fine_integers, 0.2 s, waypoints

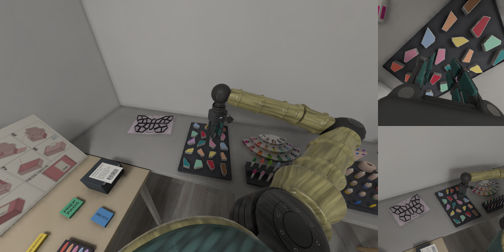R 443 -497 917, -1 0 -100, 23 97 0, 38. Base. Head -39 39. Camera 117 -54 1388, 61 -49 -62, -62 -78 0
44288,-49702,91683,-3640,-31149,-35,3820,0,0,0,-6722,6741

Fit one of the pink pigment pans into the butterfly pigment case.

44339,-49678,88174,-3530,-31175,117,3822,6,0,3,-6705,6741
